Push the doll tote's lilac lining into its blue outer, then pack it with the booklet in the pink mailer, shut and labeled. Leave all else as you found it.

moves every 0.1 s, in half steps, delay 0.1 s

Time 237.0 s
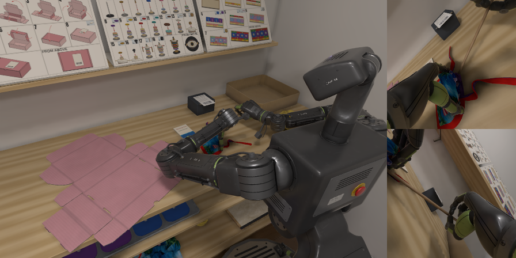C535 R563661520468557576432431523000t520536607i521552608m507545563r490542556l478542551e669630475 L530678478500600499544499410096t515508623i521393624m504367618r485372612l466384594e484644405

R524496522502500499500t501508496
R521496519
R516496513
R511496509
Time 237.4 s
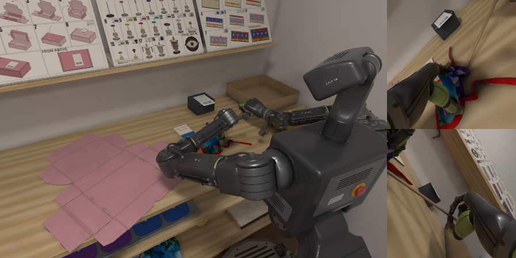C535 R568661525469557576431431523000t520536607i521552608m507545563r490542556l478542551e674629473 L530678478500600499544499410096t515508623i521393624m504367618r485372612l466384594e484644405

hold
hold
R500498497
hold
hold
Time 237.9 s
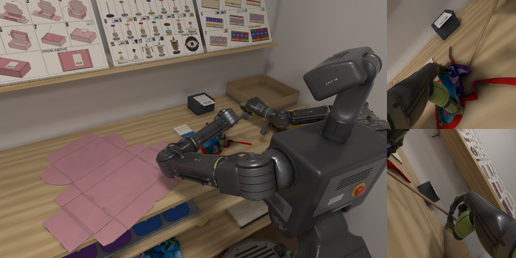C535 R570661526469557576431431523000t520536607i521552608m507545563r490542556l478542551e675629473 L530678478500600499544499410096t515508623i521393624m504367618r485372612l466384594e484644405

hold
R499498498
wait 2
R499498498
L500502497501500502500
L502500496504500502500
L502498496508500504500
L502496493514500507500
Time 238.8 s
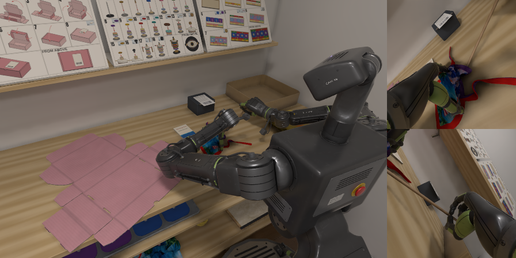C535 R569661527469557576431431523000t520536607i521552608m507545563r490542556l478542551e675629473 L530678478499600501544502410096t515508623i521394624m504367618r485372612l466384594e484644404

R500498497503500500500 L502492493519500510500e494500492
R500496500 L502490493522500510500
R501496504 L502492493522500510500
R502496512 L500494494519500510500
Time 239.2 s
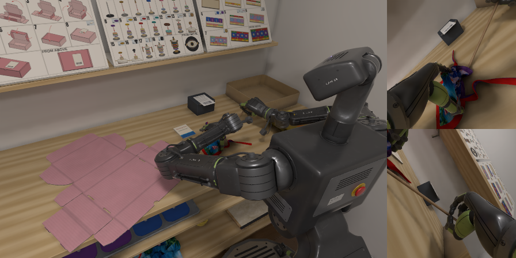C535 R569661527468556577431431522000t520536607i521552608m507545563r490542556l478542551e675629473 L530676477493599513543514411096t515508623i521394624m504367618r485372612l466384594e483644403

R504496517e500490503 L500496494515500508500
R504496523502502499500 L500498497509500505500
R505496525
R505496525502502499500
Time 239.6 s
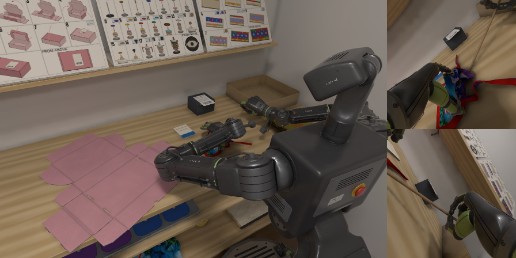C535 R570660531469556577431431522000t520536607i521552608m507545563r490542556l478542551e674628473 L530674477488597523542526413096t515509623i521394624m504367618r485372612l466384594e483645402

R506496526502502499500
R506494526502502499500
R505494525502502499500
R504496523502502499500
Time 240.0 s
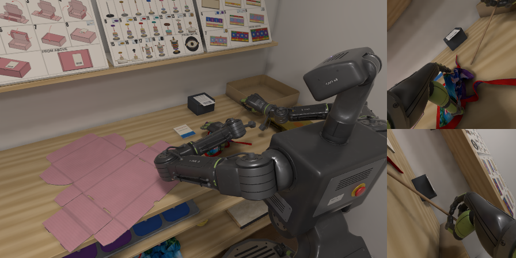C535 R572660537471556578431432523000t520536607i521552608m507545563r490542556l478542551e673627474 L530674477488597523542526413096t515509623i521394624m504367618r485372612l466384594e483645402

R504496520
R503496513502500499500
R502496509
hold
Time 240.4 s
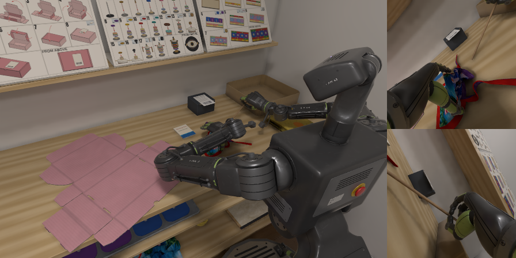C535 R573660541472555578430432523000t520536607i521552608m507545563r490542556l478542551e673627474 L530674477488597523542526413096t515509623i521394624m504367618r485372612l466384594e483645402

hold
R499490496502500499500
R498482491506500498500
R498468488509500495500
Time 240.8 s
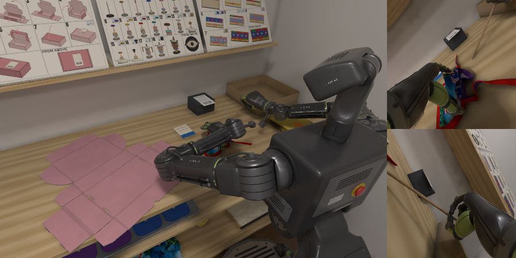C535 R573658542472555579430432522000t520536607i521552608m507545563r490542556l478542551e673627474 L530674477488597523542526413096t515509623i521394624m504367618r485372612l466384594e483645402

R497458484512500495500e503476503
R498458476512500495500
R497464469510500494500
R496472461510498494500
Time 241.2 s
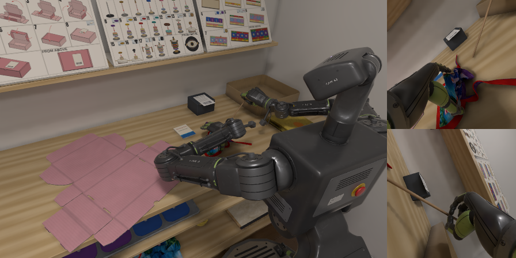C535 R572650538474549583428433517000t520536607i521552608m507545563r490542556l478542551e675622474 L530674477488597523542526413096t515509623i521394624m504367618r485372612l466384594e483645402

R496480451509498495500
R495484447507498496500
R496484449506498498500
R495488454506500498500
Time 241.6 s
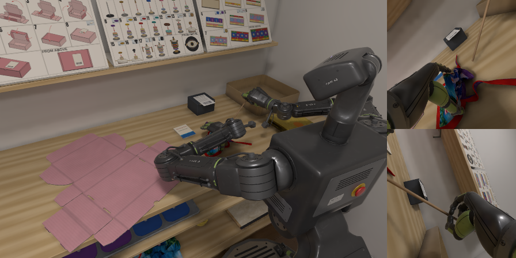C535 R571646528474545586425435511000t520536607i521552608m507545563r490542556l478542551e677621473 L530674477488597523542526413096t515509623i521394624m504367618r485372612l466384594e483645402

R493494461506500498500
R492504472e493498504
R493512482e493502504
R494516490
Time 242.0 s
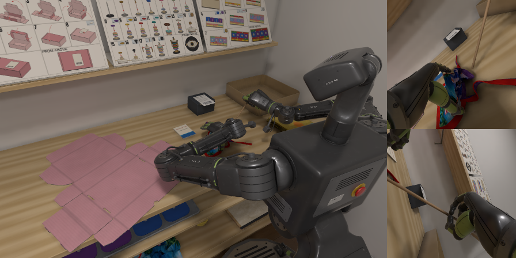C535 R570646521474542587424435509000t520536607i521552608m507545563r490542556l478542551e676622474 L530674477488597523542526413096t515509623i521394624m504367618r485372612l466384594e483645402

R495520494
R495518494
R495516494
R496512495
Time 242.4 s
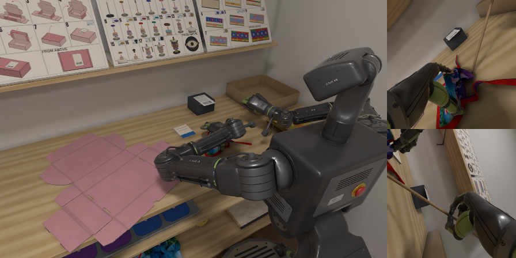C535 R569650520474542587424435509000t520536607i521552608m507545563r490542556l478542551e675624474 L530674477488597523542526413096t515510623i521394624m504367618r485372612l466384594e483645402

R497508497
R497502497
hold
hold
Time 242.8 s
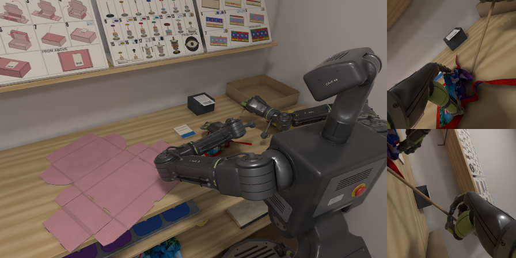C535 R569652519474542587424435509000t520536607i521552608m507545563r490542556l478542551e674626474 L530674477488597523542526413096t515510623i521394624m504367618r485372612l466384594e483645402

hold
R501498502
R502498506
R503498513
R503498519
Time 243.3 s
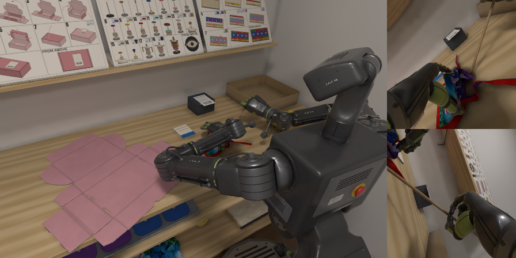C535 R569652520474542587424435509000t520536607i521552608m507545563r490542556l478542551e674625474 L530674477488597523542526413096t515510623i521394624m504367618r485372612l466384594e483645402

R504498520
R504498520
R504498520
R502498521
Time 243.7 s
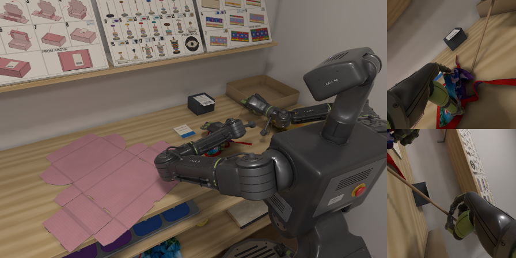C535 R570652526474542587424435509000t520536607i521552608m507545563r490542556l478542551e674625474 L530674477488597523542526413096t515510623i521394624m504367618r485372612l466384594e483645402

R502498521e498496501
R502498521e497492503
R502498521
R501500520
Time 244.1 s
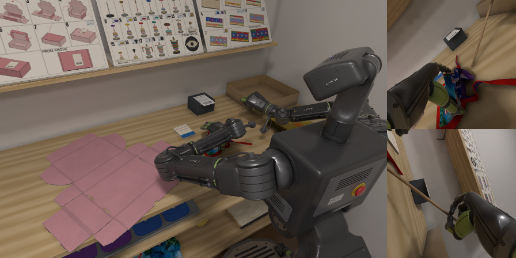C535 R570652530474542587424435509000t520536607i521552608m507545563r490542556l478542551e674624474 L530674477488597523542526413096t515510623i521394624m504367618r485372612l466384594e483645402

R497498518
R494498518
R491498518
R489498515
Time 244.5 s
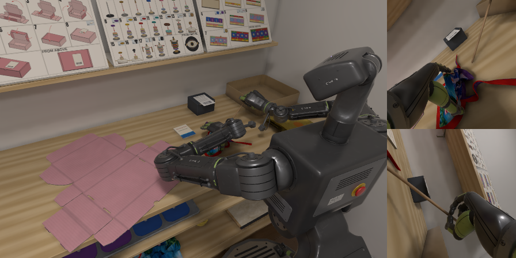C535 R570652535474542587424435509000t520536607i521552608m507545563r490542556l478542551e673625475 L530674477488597523542526413096t515509623i521394624m504367618r485372612l466384594e483645402

R491496511
R494496505
R497498503
hold
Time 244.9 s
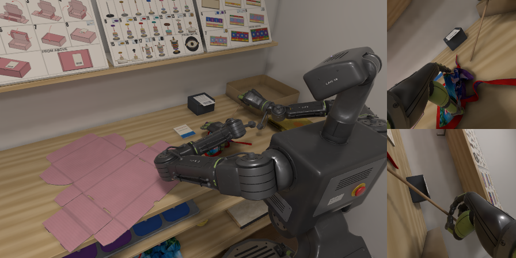C535 R568652537474542587424435509000t520536607i521552608m507545563r490542556l478542551e670625476 L530674477488597523542526413096t515509623i521394624m504367618r485372612l466384594e483645402

R499498498
hold
R500496497
R506492498
R510484497
R517474496
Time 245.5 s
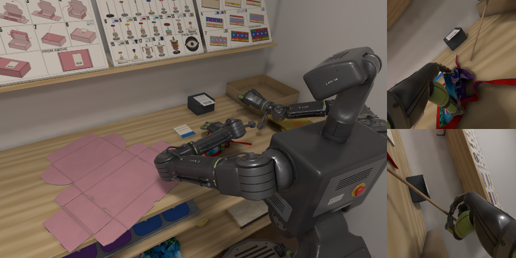C535 R569651537474542587424435509000t520536607i521552608m507545563r490542556l478542551e672624475 L530674477488597523542526413096t515509623i521394624m504367618r485372612l466384594e483645402

R525468492
R527470480500502500500e528478490
R528476468500504500500e531482487
R526480460500506500500e528488487
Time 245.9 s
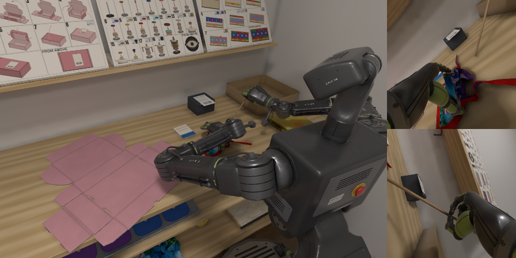C535 R574646534475542587424435510000t520536607i521552608m507545563r490542556l478542551e678620473 L530674477488597523542526413096t514509623i521394624m504367618r485372612l466384594e483645402

R525486453498508501500e524490488
R524488448500508503500
R526488447500508503500
R526488447498510501500
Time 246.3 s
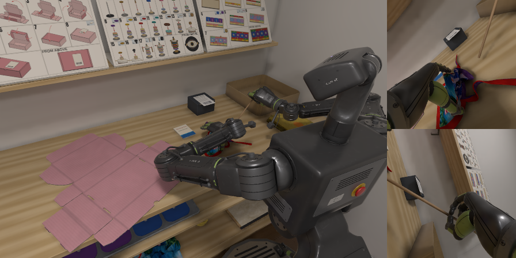C535 R580643524479542588426434514000t520536607i521552608m507545563r490542556l478542551e683619470 L530674477488597523542526413096t514509623i521394624m504367618r485372612l466384594e483645402

R523488449498510501500
R514492454498508501500
R502498459498508501500
R487506466500508500500e473504518
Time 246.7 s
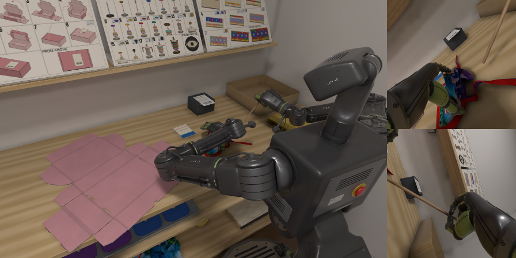C535 R585641515484543589428434520000t520536607i521552608m507545563r490542556l478542551e685620468 L530674477488597523542526413096t514509623i521394624m504367618r485372612l466384594e483645402

R474512472500506500500
R466512479500506500500
R466516481499508498500
R469516485
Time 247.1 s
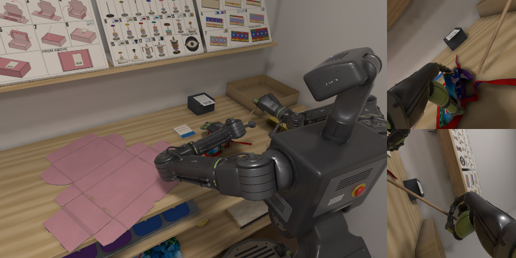C535 R579644508489544589429434524000t520536607i521552608m507545563r490542556l478542551e675623474 L530674477488597523542526413096t515509623i521394624m504367618r485372612l466384594e483645402

R474516488500504500500
R481516493
R483516496
R483518496
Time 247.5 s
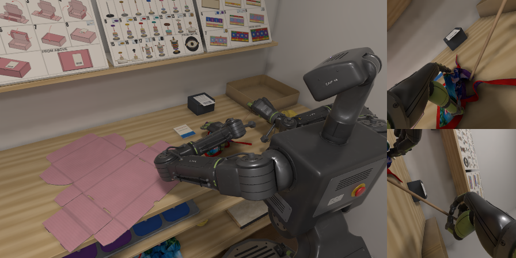C535 R574648507492544589430434526000t520536607i521552608m507545563r490542556l478542551e668627476 L530674477488597523542526413096t515509623i521394624m504367618r485372612l466384594e483645402

R482518497
R485516497
R485514497
R487510497e485502504
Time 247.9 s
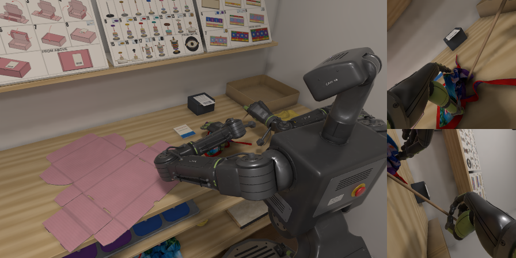C535 R571652506492544589430434526000t520536607i521552608m507545563r490542556l478542551e665629477 L530674477488597523542526413096t515509623i521394624m504367618r485372612l466384594e483645402

R493506498
R497502497
hold
hold
